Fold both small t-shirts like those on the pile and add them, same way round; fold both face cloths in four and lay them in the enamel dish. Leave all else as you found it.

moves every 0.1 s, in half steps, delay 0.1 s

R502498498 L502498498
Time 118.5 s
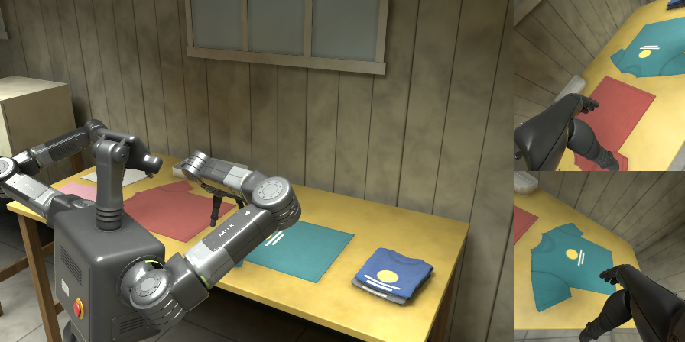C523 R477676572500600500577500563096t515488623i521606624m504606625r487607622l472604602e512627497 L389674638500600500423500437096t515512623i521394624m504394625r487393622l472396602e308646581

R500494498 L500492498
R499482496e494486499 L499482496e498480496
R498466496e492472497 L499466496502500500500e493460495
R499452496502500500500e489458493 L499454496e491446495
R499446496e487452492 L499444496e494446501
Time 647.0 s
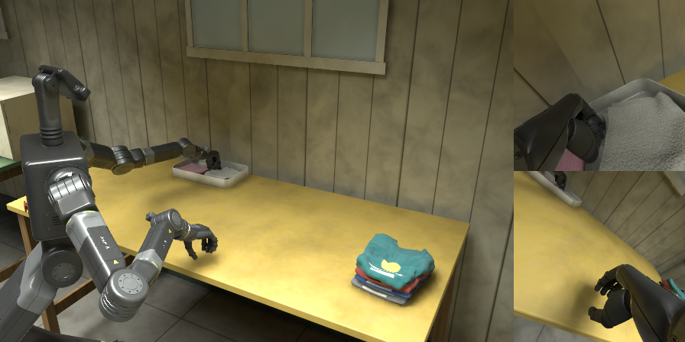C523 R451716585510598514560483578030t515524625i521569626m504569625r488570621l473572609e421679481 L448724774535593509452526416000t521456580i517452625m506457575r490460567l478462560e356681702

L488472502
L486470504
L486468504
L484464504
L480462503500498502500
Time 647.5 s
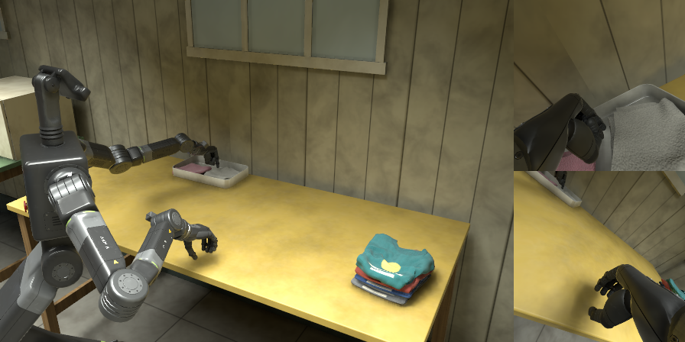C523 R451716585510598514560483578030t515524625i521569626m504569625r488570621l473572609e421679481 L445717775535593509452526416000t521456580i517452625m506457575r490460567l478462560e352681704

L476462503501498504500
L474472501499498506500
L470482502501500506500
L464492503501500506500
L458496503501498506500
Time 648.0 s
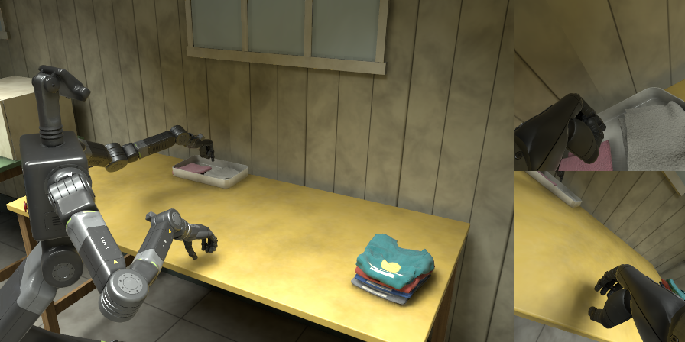C523 R451716585510598514560483578030t515524625i521569626m504569625r488570621l473572609e421679481 L439710776531595510452525416000t521456580i517452625m506457575r490460567l478462560e346680707

L454498500501498508500
L451498498503498508500
L451498498503498506500
L455498498503500506500
L461498497501500504500e461494509
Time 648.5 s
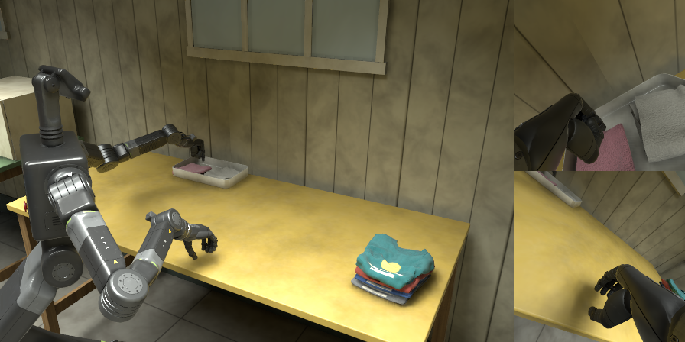C523 R451716585510598514560483578030t515524625i521569626m504569625r488570621l473572609e421679481 L427710776525596512452524415000t521456580i517452625m506457575r490460567l478462560e335681708

L469500498
L475508497500500502500
L481514496
L484524498
L488528498
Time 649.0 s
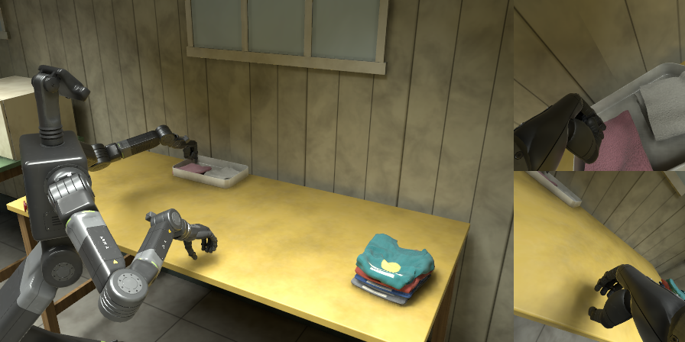C523 R451716585510598514560483578030t515524625i521569626m504569625r488570621l473572609e421679481 L420713776523596513451523416000t521456580i517452625m506457575r490460567l478462560e329682709

L490530497
L494526497
L498516500
L504504503
L507498505
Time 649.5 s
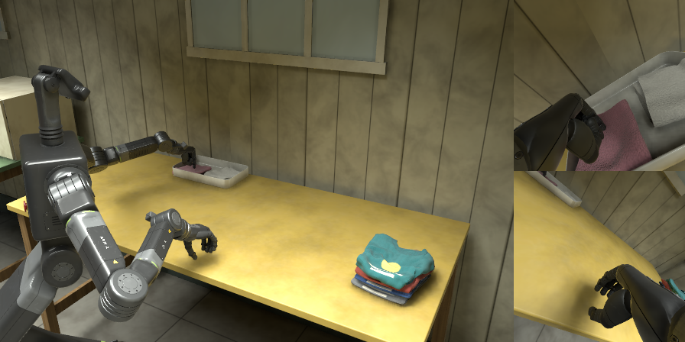C523 R451716585510598514560483578030t515524625i521569626m504569625r488570621l473572609e421679481 L418719776523596513451523416000t521456580i517452625m506457575r490460567l478462560e328683708

L509498505
L509498507
L509498509
L511498509
L511498509
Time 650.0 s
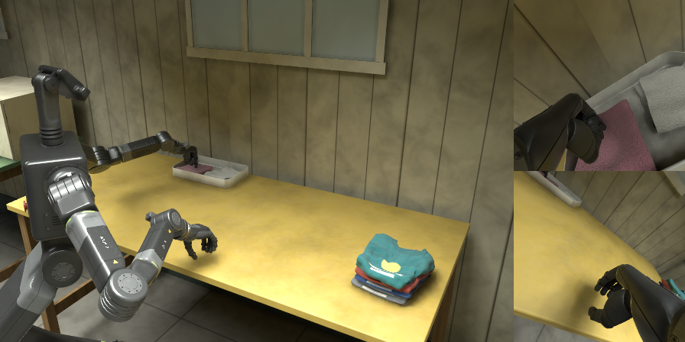C523 R451716585510598514560483578030t515524625i521569626m504569625r488570621l473572609e421679481 L420719778523596513451523416000t521456580i517452625m506457575r490460567l478462560e332683708

L509498507
L509496507
L507498507
L507498505
hold
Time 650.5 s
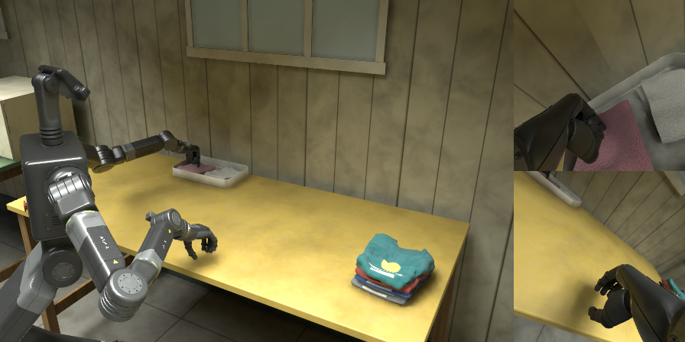C523 R451716585510598514560483578030t515524625i521569626m504569625r488570621l473572609e421679481 L423719780523596513451523416000t521456580i517452625m506457575r490460567l478462560e335682708

hold
hold
L498484498
L499472496
L501462492500498502500
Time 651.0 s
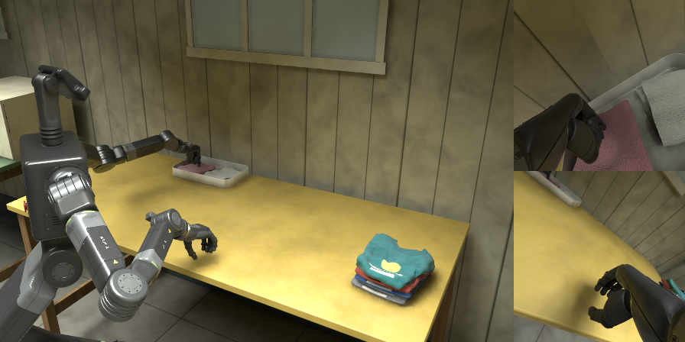C523 R451716586510598514560483578030t515524625i521569626m504569625r488570621l473572609e421679481 L423718780523596513451523416000t521456580i517452625m506457575r490460567l478462560e335682708

L504462487
L508464485502500504500
L512468480
L519470471502502504500
L526472464501504506500
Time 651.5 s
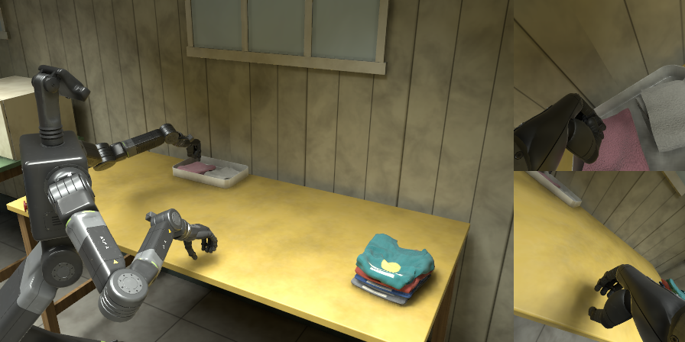C523 R451716585510598514560483578030t515524625i521569626m504569625r488570621l473572609e421679481 L425709776521597514451523416000t521456580i517452625m506457575r490460567l478462560e336680709

L533474457501506506500
L535476455501506506500
L537480455503506506500
L537484457503506506500
L537486459502504504500
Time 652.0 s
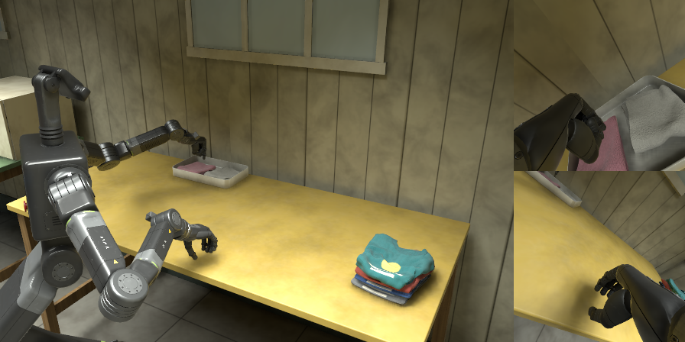C523 R451716585510598514560483578030t515524625i521569626m504569625r488570621l473572609e421679481 L433704766517598515446521419000t521456580i517452625m506457575r490460567l478462560e342680708

L534488463502504504500
L534492465502504504500
L532494466502506504500
L528494468
L527494472502504502500e520494495
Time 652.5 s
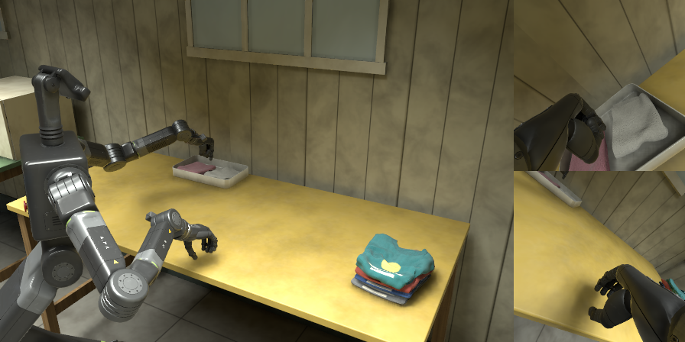C523 R451716585510598514560483578030t515524625i521569626m504569625r488570621l473572609e421679481 L442702757514598516442521421000t521456580i517452625m506457575r490460567l478462560e349680706

L523496477
L520496481500502502500
L512498486500502502500
hold
hold
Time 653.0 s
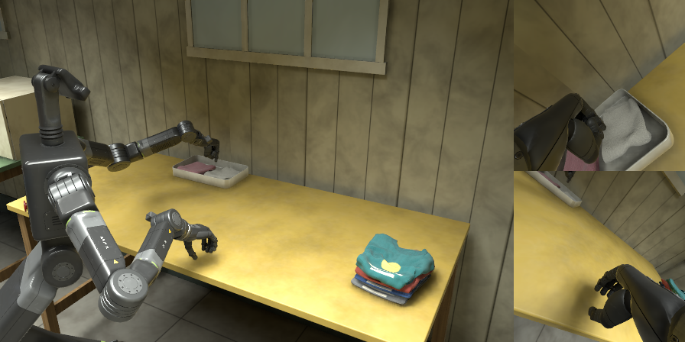C523 R451716585510598514560483578030t515524625i521569626m504569625r488570621l473572609e421679481 L447702752513598517440521423000t521456580i517452625m506457575r490460567l478462560e352679705

hold
Lt500500502i499497501
Lt499502518i499483504m500499511r500501504l500500501
Lt497519538i500468504m499491531r499499524l500502514
Lt495542540i501452499m498462547r498473550l498489538
Lt495552524i504463497m498441537r498445549l494457546
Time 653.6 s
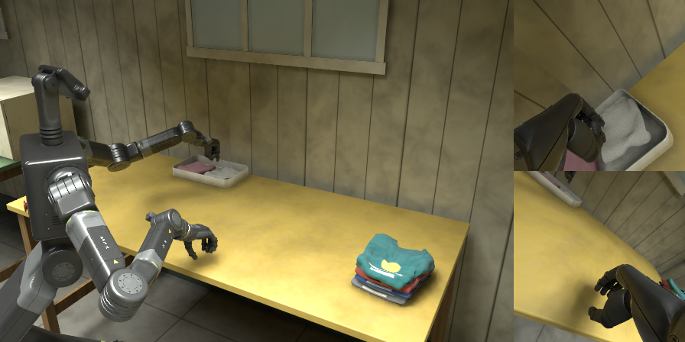C523 R451716585510598514560483578030t515524625i521569626m504569625r488570621l473572609e421679481 L447702752513598517440521423008t519464609i517429629m505453597r490462583l478464569e352679705

Lt497537506m499448517r498437527l494436527
Lt499518498i503486496r500465507l496448504
Lt500507498m500491499r500484498l500478495
Lr500493499l500491495
hold
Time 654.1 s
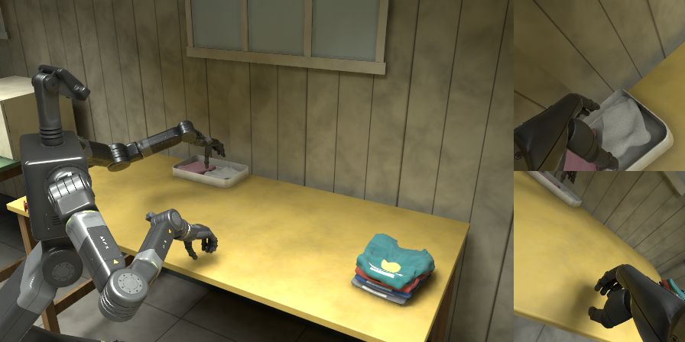C523 R451716585510598514560483578030t515524625i521569626m504569625r488570621l473572609e421679481 L447702752513598517440521423096t515511623i521399626m504395625r488398623l472400605e352679705

hold
Ll500500501
hold
Ll501500500
Ll500499499
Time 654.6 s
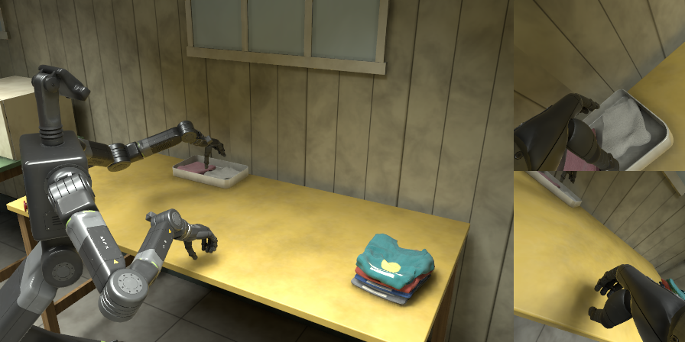C523 R451716585510598514560483578030t515524625i521569626m504569625r488570621l473572609e421679481 L447702752513598517440521423096t515512623i521399626m504394625r488394622l472398603e352679705

hold
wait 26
Lt500498501i500498500m500501501l499500500
L498500498t500488502i500504500m500507501r500506500l500506503
L500502498t500483501i500510500m500512500r500511500l500510505
L500504498i500512500m500511500r500511499l500511504
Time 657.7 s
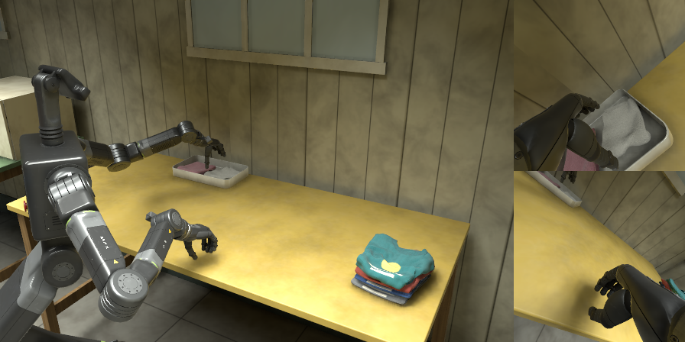C523 R451716585510598514560483578030t515524625i521569626m504569625r488570621l473572609e421679481 L447702752513598517440521423084t515501625i521403626m504401626r488400622l473405607e352680705

L500504498t500490500i500511500m500511500r500510499l500511502
L500504498t500490500i500511500m500512500r500511500l500511501
L499506496t500486500i500511500m500512500r500513500l500512500
L499506496t500488500i500511500m500512500r500512500l500510500
L498506496t500490500i500511500m500512500r500512500l500504500
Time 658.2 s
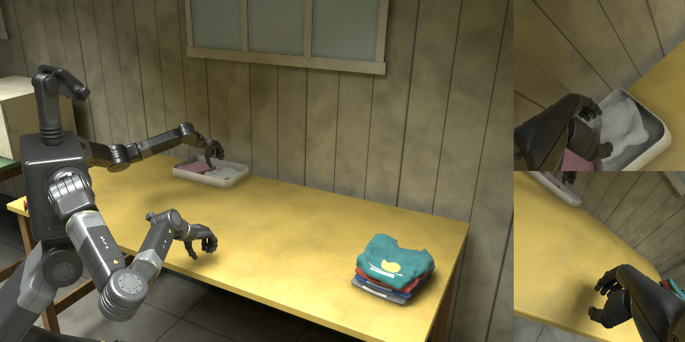C523 R451716585510598514560483578030t515524625i521569626m504569625r488570621l473572609e421679481 L448704752513598517440521423048t515483624i520421626m504419626r488419621l472424609e352680704

L498506498t500498500i500503500m500502500
L498506498t501483496i500509498m500505498r500507500l500501500
L500508498t500498500i501503500m500504500r500502500
L499508496t500492498i500506499m500505499r500502500
L499508496t501483495i500511498m500508499
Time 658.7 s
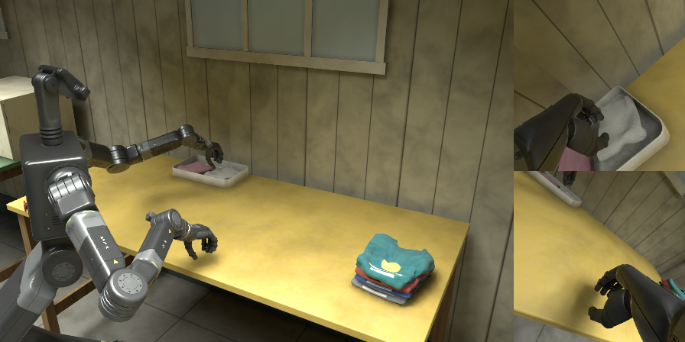C523 R451716585510598514560483578030t515524625i521569626m504569625r488570621l473572609e421679481 L448706751513598517440521423028t515473623i521431625m504429625r488428622l472426609e352681704

L499506496t500505501i500498500m500501500
L500508498m500499501
L500510498
L498510496
L498510496498500500500
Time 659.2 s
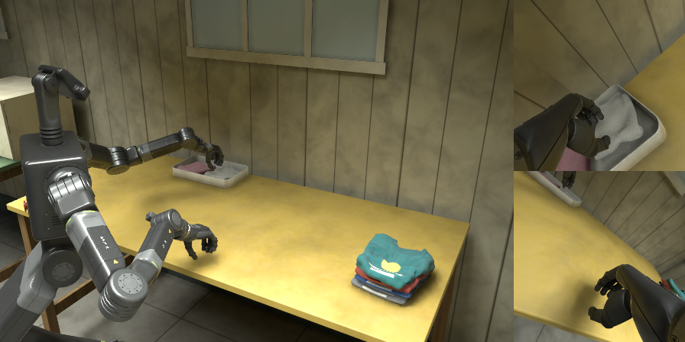C523 R451716585510598514560483578030t515524625i521569626m504569625r488570621l473572609e421679481 L448709751513598517440521423033t515477624i521429625m504430625r488428621l472426609e352683703

L498510498
L498510498
L499512496
L499512496
L500512498498500502500
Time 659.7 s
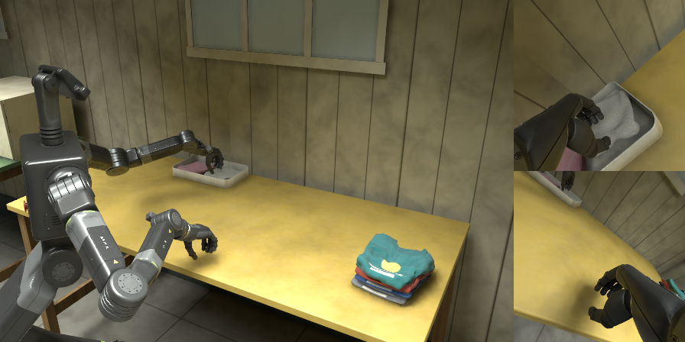C523 R451716585510598514560483578030t515524625i521569626m504569625r488570621l473572609e421679481 L448713750513598516440520422033t515477624i521429625m504430625r488428621l472426609e351684702

L498510498
R498498500 L498510498500500500500
L498512498
L500512498
L500512498
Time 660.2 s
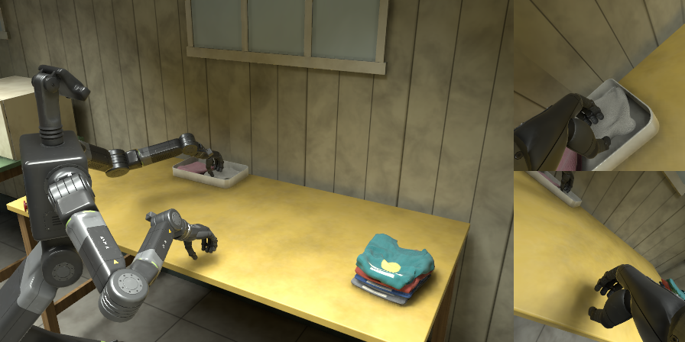C523 R451716585510598514560483578030t515524625i521569626m504569625r488570621l473572609e421679481 L448716750512598515440519422033t515477624i521429625m504430625r488428621l472426609e352685702

L500514498
L500512498
hold
L498500498
hold
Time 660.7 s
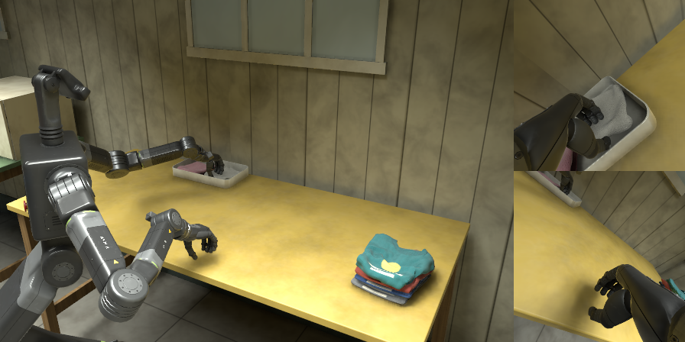C523 R451716586510598514560483578030t515524625i521569626m504569625r488570621l473572609e421679481 L448719749512598515440519422033t515477624i521429625m504430625r488428621l472426609e352686701

L498498500
hold
L500498500
L500500502
L502504504502500498500
L502506504
L502508504504500498500
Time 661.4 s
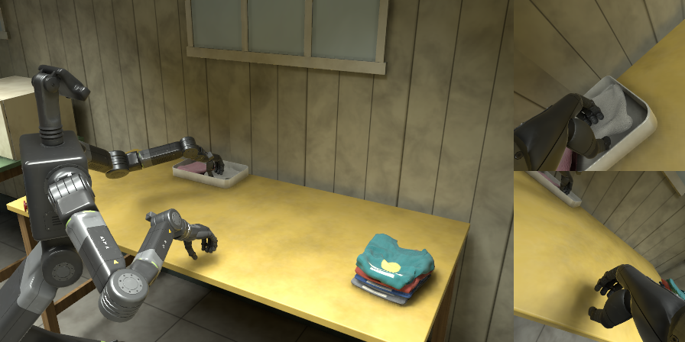C523 R451716586510598514560483578030t515524625i521569626m504569625r488570621l473572609e421679481 L448720750513598516440520423033t515477624i521429625m504430625r488428621l472426609e352686701

L503506506
L503506506
L502504504502500498500m500499500
L501504504t500498500i500499500m501500500r500504500l500504500
L500504502504500498500t500490498i500503499m500503499r500506500l500506500
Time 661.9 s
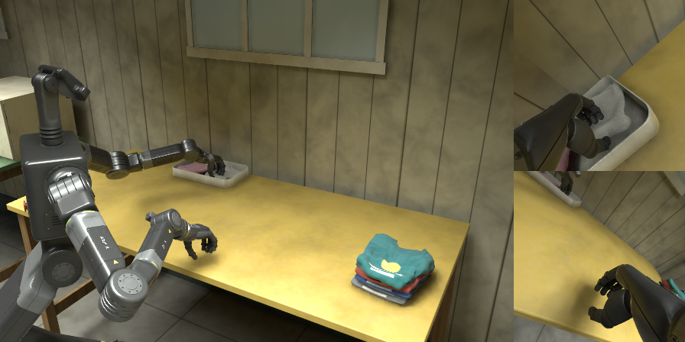C523 R451716585510598514560483578030t515524625i521569626m504569625r488570621l473572609e421679481 L449721751514597518440523423033t515477624i521429625m504430625r488429621l472426609e352687700

L500500502504500498500t502477494i500510498m500506498
L500502502504500498500t503466486i499517495m500509497
L500500502504500498500t504466484i499519494m500511497r500502500l500502500
L498500502504500498500i499517495m500510498r500503500l500503500
L498500502504500498500i500518495r500503500l500503500
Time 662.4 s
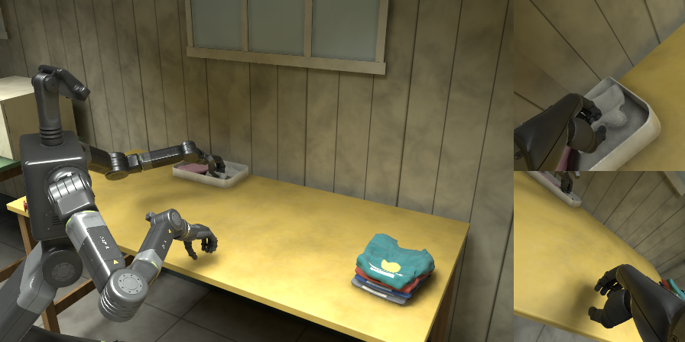C523 R451716585510598514560483578030t515524625i521569626m504569625r488570621l473572609e421679481 L450721752516596521441527424006t516457619i520436623m504436624r488435622l472433609e352687700

L498502502504500498500t503475487i500519494m501511497r500504500l500504500
L500502502504500498500t504474486i500520493m501511496r500504500l500504500
L500502502504500498500t503473485i499521493m501512496r500504500l500504500
L500502502504500498500t503472484i499521492r500504500
L500502502503500496500i498522492m500512495l500502500
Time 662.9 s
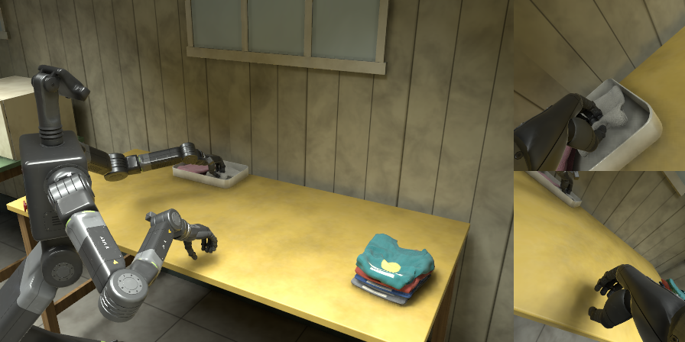C523 R451716585510598514560483578030t515524625i521569626m504569625r488570621l473572609e421679481 L450721752519595524442531425005t517457620i521437625m504437625r488440622l472439609e351688699

L501502504503500496500t503471484m500513495r500503500
L501502504504500498500l501502500
Lt504471483i500523491
Lt504470483m502513495r500502499l500502500
Li501524491
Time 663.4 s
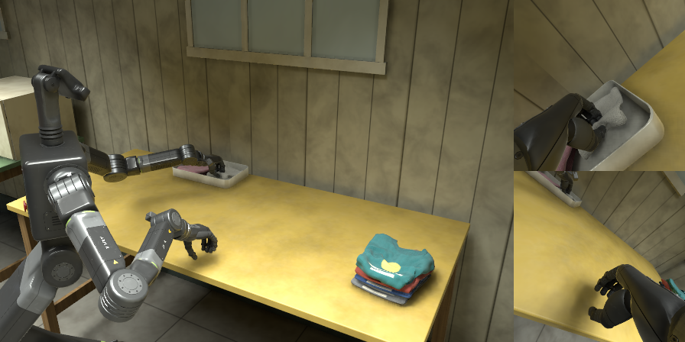C523 R451716585510598514560483578030t515524625i521569626m504569625r488570621l473572609e421679481 L451721753521594527442534426004t516457621i519437625m503438625r488442622l473442609e350689699

hold
Lm501514494r500502500
Lt504469482i499524490l500501500
hold
Lm500514494
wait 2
L500492502500500500500i499525490r500502500
L501480504502500498500
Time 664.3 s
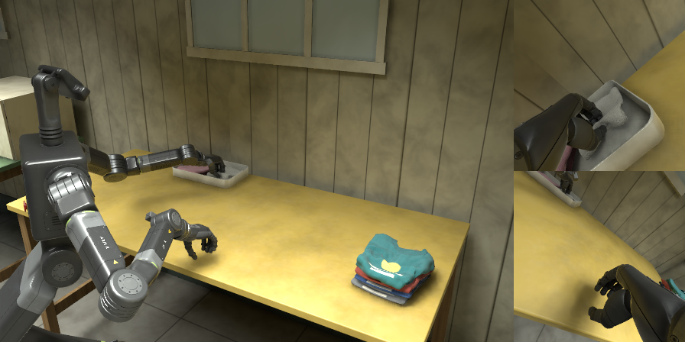C523 R451716585510598514560483578030t515524625i521569626m504569625r488570621l473572609e421679481 L451721753521594527442534426004t518457621i522437626m504439626r487444622l472443609e350689699

L501472506m501515494
L503466506502500498500t502467481l501501500
L503462506r500501499
L503460506502500498500
L503458508504500498500t501466480m500514493r500501500l500501500e502482512
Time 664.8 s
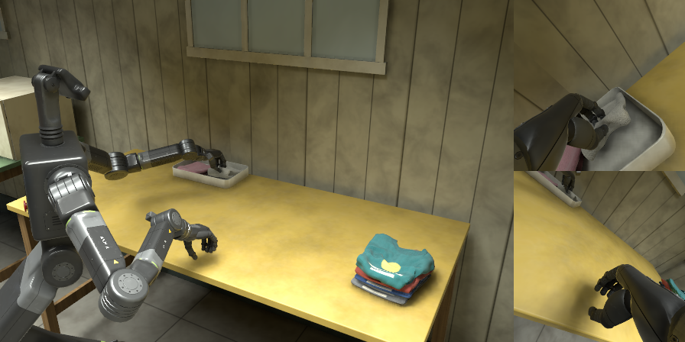C523 R451716586510598514560483578030t515524625i521569626m504569625r488570621l473572609e421679481 L451713755523593529443536426003t520457622i527438626m505440626r487446621l473444609e351686701

L503456508r500501500
L503452508
L503452508502500498500i493525489
L503448510504498498500
L503448510504498498500
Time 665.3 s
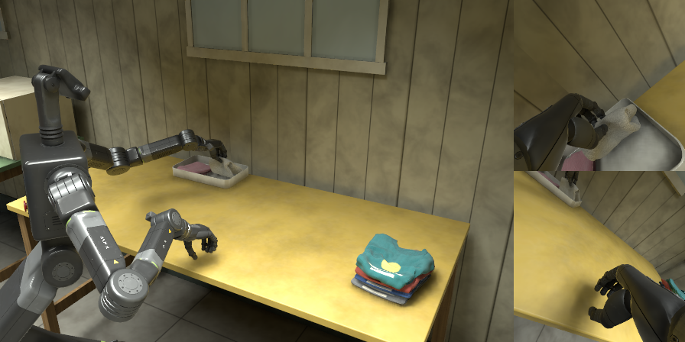C523 R451716586510598514560483578030t515524625i521569626m504569625r488570621l473572609e421679481 L453702757524592531444539427002t520456622i524438626m503441625r487447621l473445609e352682703

L503444510504496498500
L503444508
L501442504502496500500
L498442498500496500500
L492438487498496500500
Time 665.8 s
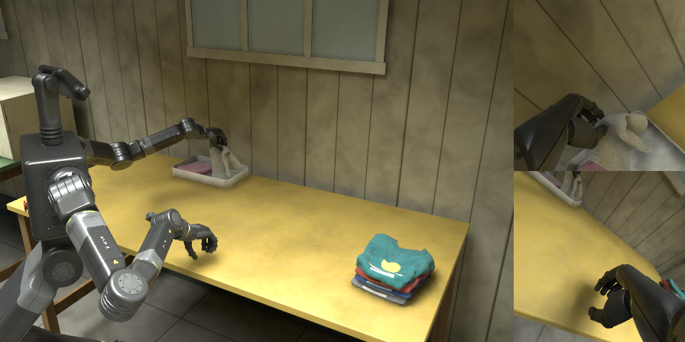C523 R451716586510598514560483578030t515524625i521569626m504569625r488570621l473572609e421679481 L453688759524591533447541426002t519456622i524437626m503441625r487447621l473445609e356677704

L489436477496496501500
L484446470496496502500
L481462464497496504500
L479478458496496502500e493498505
L478490454496494502500l500501500e488504504
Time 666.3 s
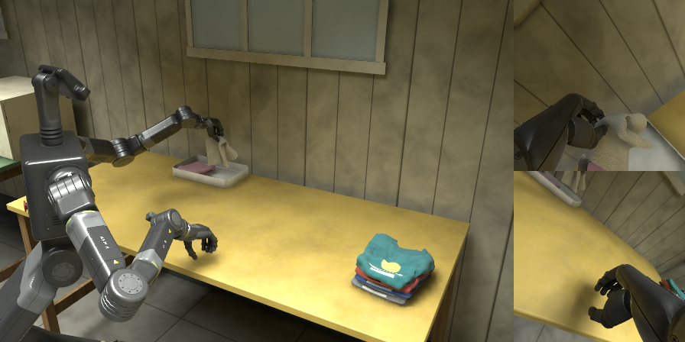C523 R451716585510598514560483578030t515524625i521569626m504569625r488570621l473572609e421679481 L450676751521593531449538423002t519456622i524437626m503441625r487447621l473445609e356674706

L477496448496494502500
L477496445496494502500
L475498443496496502500
L474498441494496503500
L472498439494496503500
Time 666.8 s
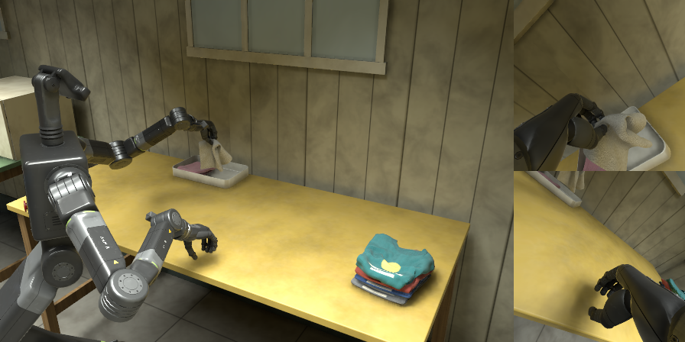C523 R451716585510598514560483578030t515524625i521569626m504569625r488570621l473572609e421679481 L444676737518594529452534419002t519456622i524438626m503441625r487447621l472446609e353678705

L474498439496496502500
L476498443496498502500
L477498445496498502500m501514494
L477502446
L479504448498500502500i496526489
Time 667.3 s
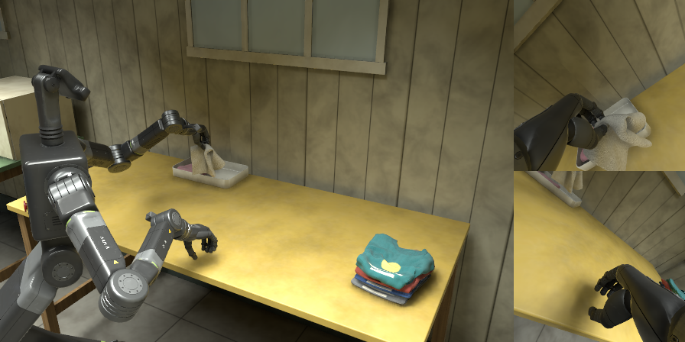C523 R451716585510598514560483578030t515524625i521569626m504569625r488570621l473572609e421679481 L437676722516595527453532417002t518456622i524438626m503442626r487447621l472446609e353681704

L482510452r500501500e498508496
L480512454496500502500
L480516456
L482516456
L485520460498500502500
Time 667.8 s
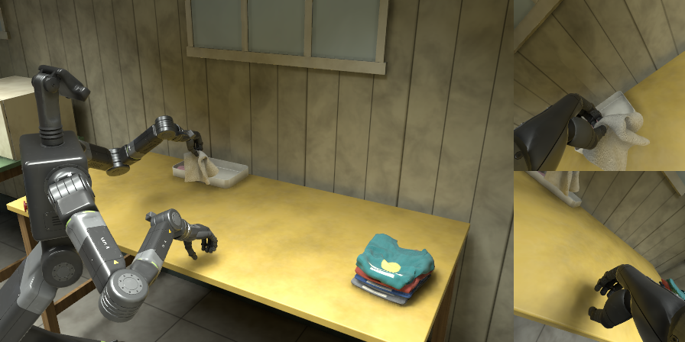C523 R451716585510598514560483578030t515524625i521569626m504569625r488570621l473572609e421679481 L433680710515595526453530417002t516456622i519438626m502442626r487448621l472446609e352684702

L485520462
L485520464
L485520466
L486518470498500500500t504466480
L488518471
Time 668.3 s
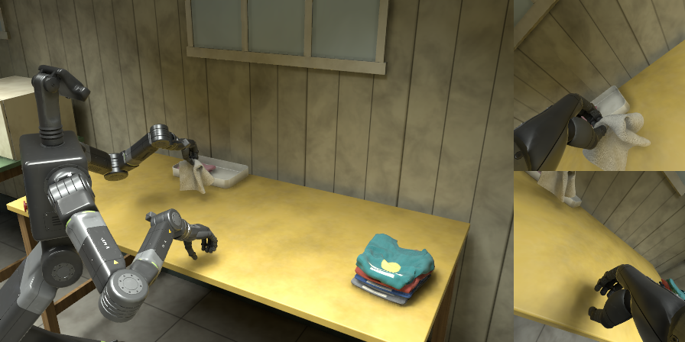C523 R451716585510598514560483578030t515524625i521569626m504569625r488570621l473572609e421679481 L429686701514596525452529417002t516456622i519438626m502442626r487448621l472446609e351689699

L490516473i501527489
L491514477
L492508485t504466479r500501500l500501500
Lm502514493
hold
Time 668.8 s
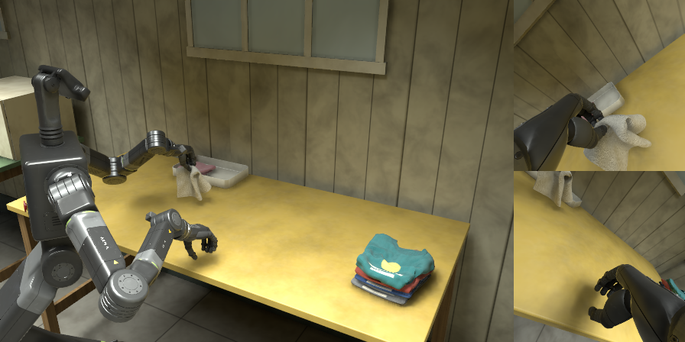C523 R451716585510598514560483578030t515524625i521569626m504569625r488570621l473572609e421679481 L427689696514596524453528417002t518456622i521438626m502442626r487449621l472447609e350691697

hold
hold
hold
hold
hold
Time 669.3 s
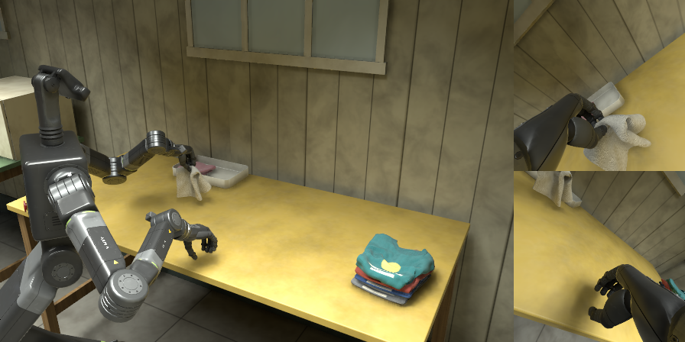C523 R451716585510598514560483578030t515524625i521569626m504569625r488570621l473572609e421679481 L427689696514596524452528417001t518456622i521438626m502442626r487449621l472447609e350691697

hold
hold
hold
hold
hold
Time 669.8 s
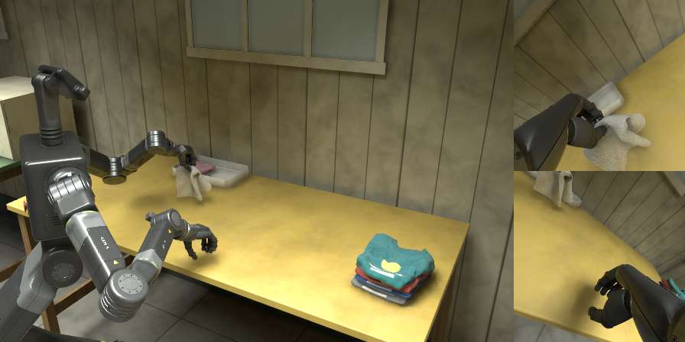C523 R451716585510598514560483578030t515524625i521569626m504569625r488570621l473572609e421679481 L427689696514596524452528417001t518456622i521438626m502442626r487449621l472447609e351691697

hold
hold
hold
hold
hold
L500498500e496478519
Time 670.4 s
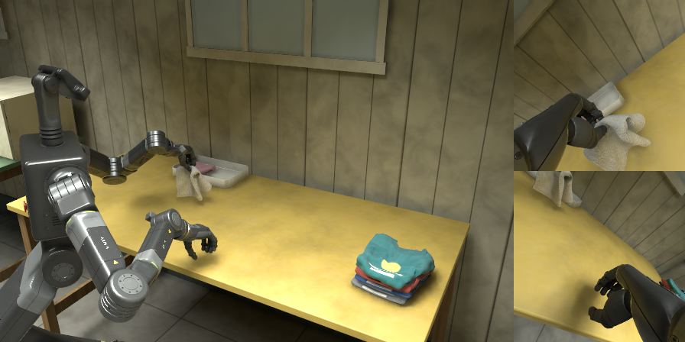C523 R451716585510598514560483578030t515524625i521569626m504569625r488570621l473572609e421679481 L427689696514596524452528417001t518456622i521438626m502442626r487449621l472447609e351691697

Le493454537
Le492442545
Le491440541
Le493438537
Le494436533
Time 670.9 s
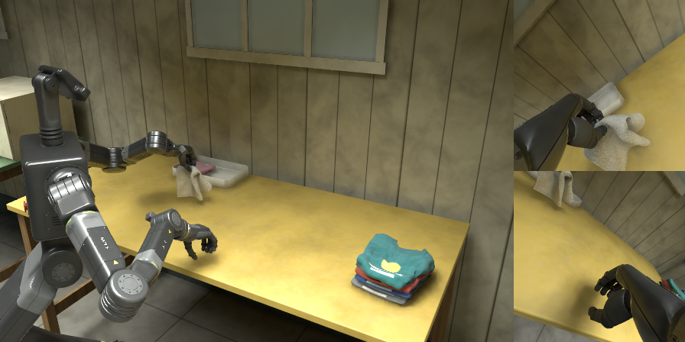C523 R451716585510598514560483578030t515524625i521569626m504569625r488570621l473572609e421679481 L428689696514596525452528417001t518456622i521438626m502442626r487449621l472447609e349678707

Le496442529
hold
hold
hold
hold
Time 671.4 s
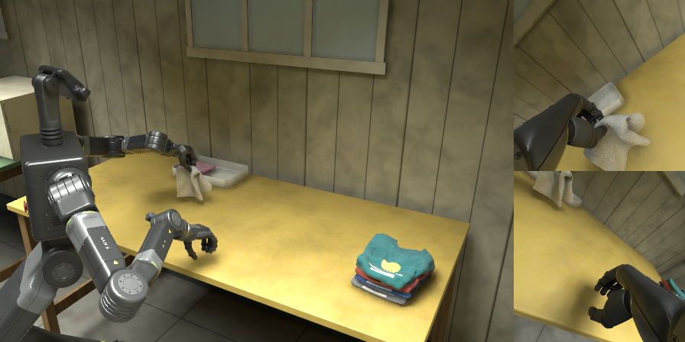C523 R451716585510598514560483578030t515524625i521569626m504569625r488570621l473572609e421679481 L427689696514596524452528417001t518456622i521438626m502442626r487449621l472447609e348670711

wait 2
L508498501
L518498502
L529498502502500500500
L533500502
L535500504502500498500
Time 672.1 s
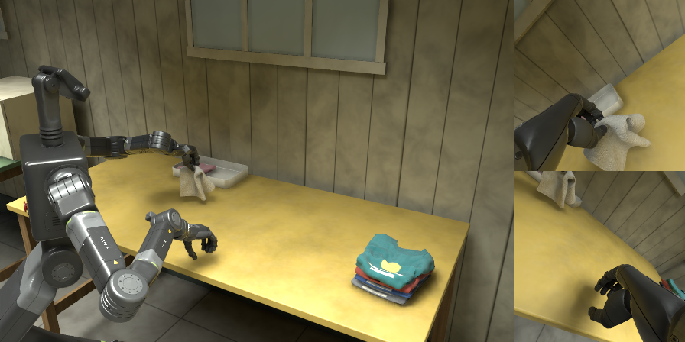C523 R451716585510598514560483578030t515524625i521569626m504569625r488570621l473572609e421679481 L433689697514596525452529417001t518456622i521438626m502442626r487449621l472447609e352671709

L535500504502500498500
L537498503e525492491
L539500505
L541500507502500498500
L543502505
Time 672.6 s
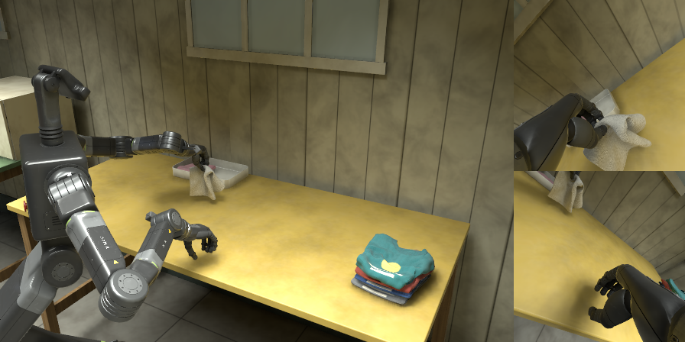C523 R451716585510598514560483578030t515524625i521569626m504569625r488570621l473572609e421679481 L443689698515595526453530417001t518456622i521438626m502442626r487449621l472447609e359670706

L543500507
L543502507502500500500
L545506508
L545512508
L537522509
